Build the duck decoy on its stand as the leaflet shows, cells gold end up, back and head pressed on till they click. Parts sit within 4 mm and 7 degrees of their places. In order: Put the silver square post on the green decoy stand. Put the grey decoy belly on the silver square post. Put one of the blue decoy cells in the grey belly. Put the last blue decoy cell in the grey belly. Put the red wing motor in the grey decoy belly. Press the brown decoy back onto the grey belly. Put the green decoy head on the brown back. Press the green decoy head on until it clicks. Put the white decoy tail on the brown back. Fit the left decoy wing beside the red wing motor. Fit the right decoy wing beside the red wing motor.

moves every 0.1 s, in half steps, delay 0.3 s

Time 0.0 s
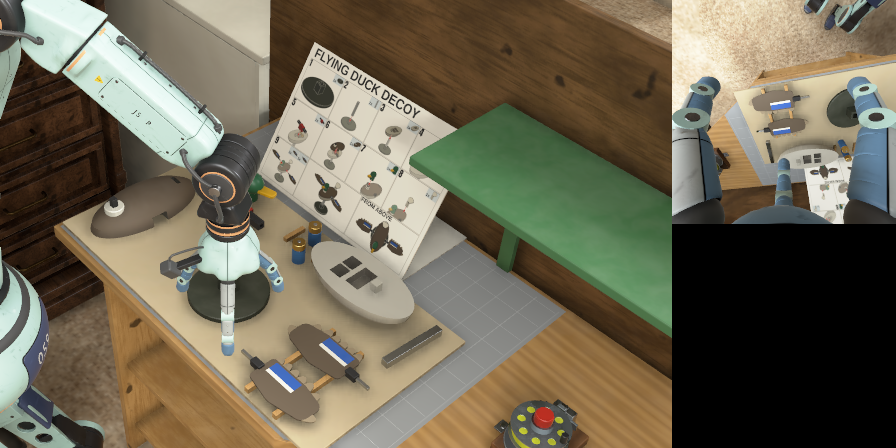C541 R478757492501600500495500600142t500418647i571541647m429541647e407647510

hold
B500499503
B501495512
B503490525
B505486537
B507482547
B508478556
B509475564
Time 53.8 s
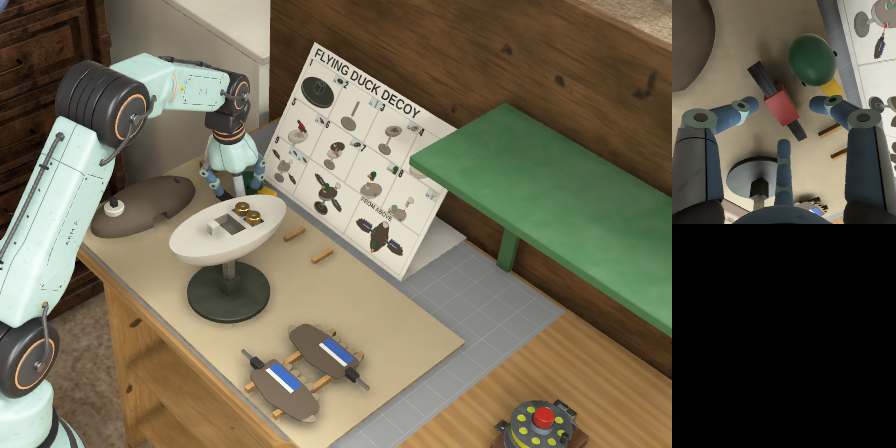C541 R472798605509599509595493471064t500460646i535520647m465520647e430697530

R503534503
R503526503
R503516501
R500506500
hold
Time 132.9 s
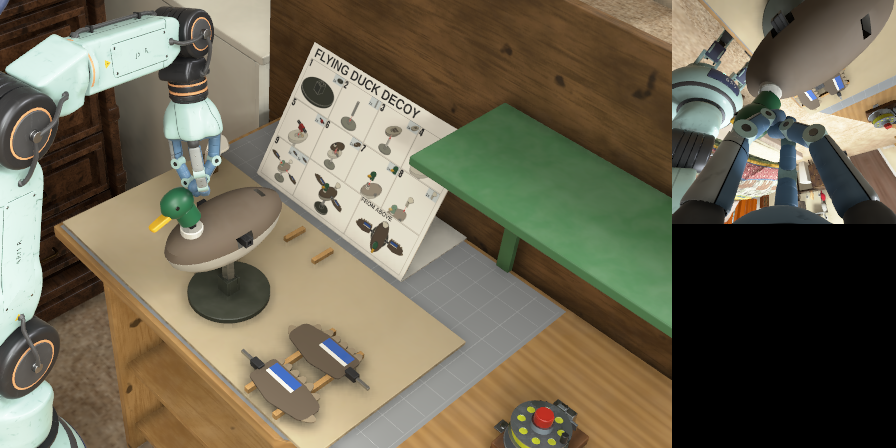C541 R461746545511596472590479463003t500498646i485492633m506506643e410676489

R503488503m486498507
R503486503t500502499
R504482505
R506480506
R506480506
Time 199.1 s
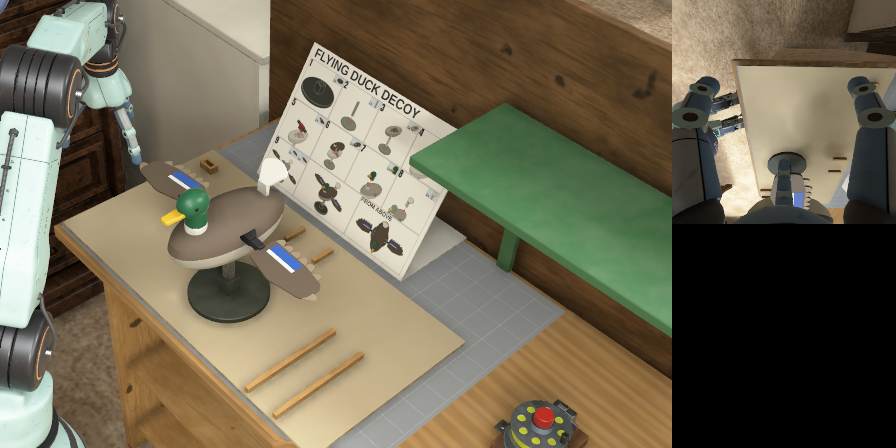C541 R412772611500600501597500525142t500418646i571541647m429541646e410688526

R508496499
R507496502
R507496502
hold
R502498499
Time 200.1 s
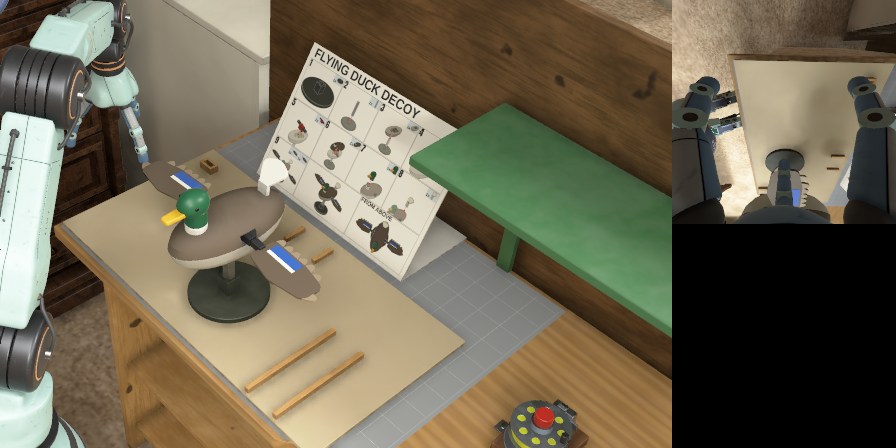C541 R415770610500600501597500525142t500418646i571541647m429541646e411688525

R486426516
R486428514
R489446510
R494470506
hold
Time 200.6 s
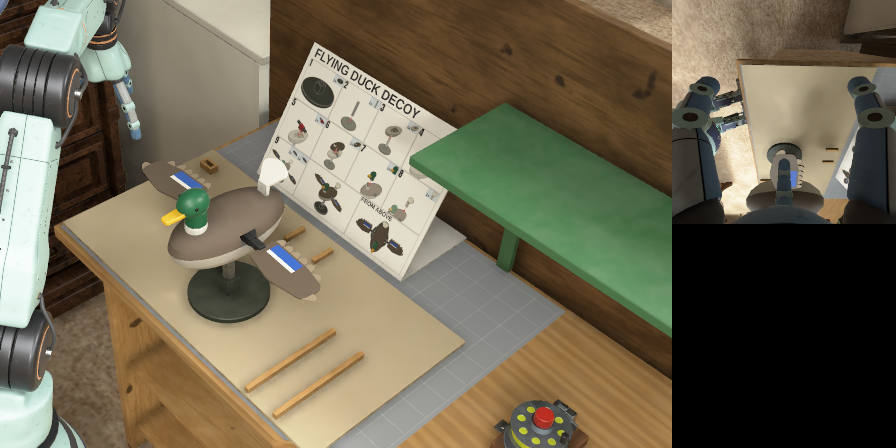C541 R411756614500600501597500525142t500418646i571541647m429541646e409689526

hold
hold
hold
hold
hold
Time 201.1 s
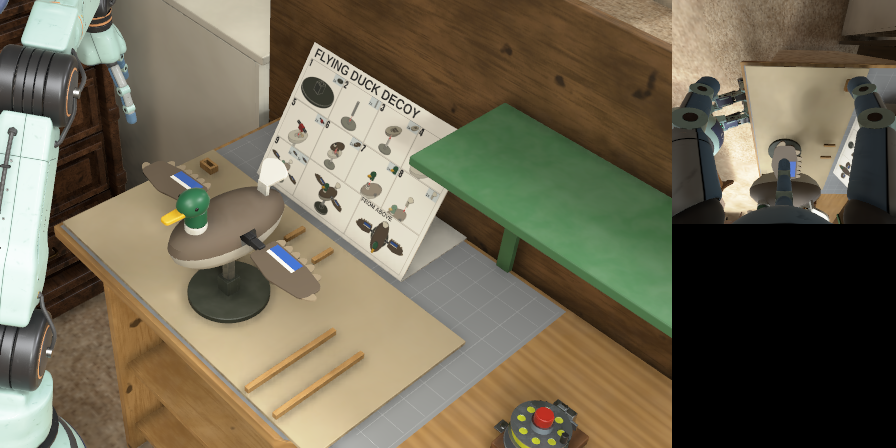C541 R410752614500600501597500525142t500418646i571541647m429541646e409689527

hold
hold
hold
hold
hold
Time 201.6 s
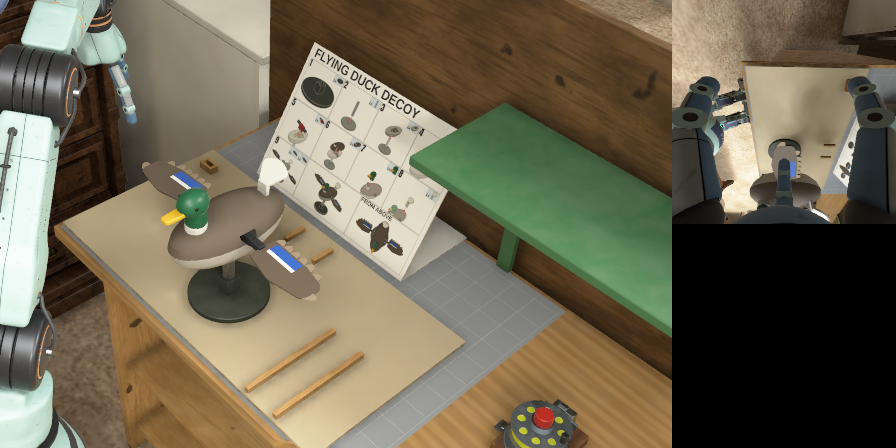C541 R410752614500600501597500525142t500418646i571541647m429541646e409689527

done
